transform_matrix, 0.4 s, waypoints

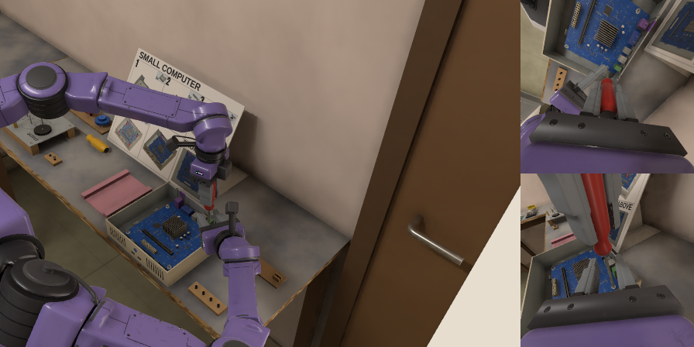R 543 -111 89, 40 86 -31, 91 -42 0, 32. L 545 -112 162, 0 0 -100, 96 30 0, 24. Base. Camera -56 -701 974, 60 45 -66, 65 -75 8
right matrix: 0.135 0.908 0.396 0.543 0.283 -0.418 0.863 -0.111 0.950 -0.004 -0.314 0.089; gripper: 0.032
left matrix: -0.295 0.955 -0.005 0.545 0.955 0.295 -0.001 -0.112 0.000 -0.005 -1.000 0.162; gripper: 0.024
base: 0.000 0.000 0.000

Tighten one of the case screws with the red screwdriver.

right matrix: 0.134 0.908 0.397 0.543 0.283 -0.419 0.863 -0.111 0.950 -0.003 -0.313 0.089
left matrix: -0.296 0.955 -0.006 0.546 0.955 0.296 -0.002 -0.111 0.000 -0.006 -1.000 0.160; gripper: 0.013
